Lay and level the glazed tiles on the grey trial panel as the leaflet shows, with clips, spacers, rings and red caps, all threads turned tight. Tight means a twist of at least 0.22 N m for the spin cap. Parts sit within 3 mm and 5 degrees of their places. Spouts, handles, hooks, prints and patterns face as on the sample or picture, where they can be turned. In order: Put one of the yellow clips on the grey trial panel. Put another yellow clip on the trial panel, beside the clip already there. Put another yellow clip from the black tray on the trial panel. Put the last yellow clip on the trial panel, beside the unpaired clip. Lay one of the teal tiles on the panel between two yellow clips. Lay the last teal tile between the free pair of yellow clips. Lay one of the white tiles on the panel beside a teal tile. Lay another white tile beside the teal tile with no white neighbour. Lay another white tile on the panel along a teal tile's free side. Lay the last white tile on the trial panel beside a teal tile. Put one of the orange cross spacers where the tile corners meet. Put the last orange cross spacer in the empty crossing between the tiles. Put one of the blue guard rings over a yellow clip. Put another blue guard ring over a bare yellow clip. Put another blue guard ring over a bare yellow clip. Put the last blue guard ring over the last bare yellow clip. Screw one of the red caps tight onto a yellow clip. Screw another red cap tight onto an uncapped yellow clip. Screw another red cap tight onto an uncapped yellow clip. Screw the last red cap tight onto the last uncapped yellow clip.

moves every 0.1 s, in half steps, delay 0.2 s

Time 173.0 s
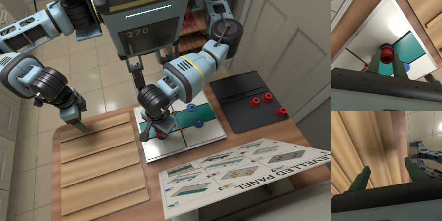C560 R415651333500600500470500595082e347598369 L487662322501600500422500562030e543602375

hold
L500500500499494502500
L500500500499466502500
L500500500500432500500
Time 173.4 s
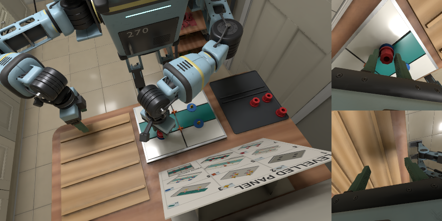C560 R415651333500600500470500595082e347598369 L487663322500600500420500560035e543603375

L500500500502404501500e498496499
L500500500502390501500
L501498498500382500500
L500500500500380500500e497500497
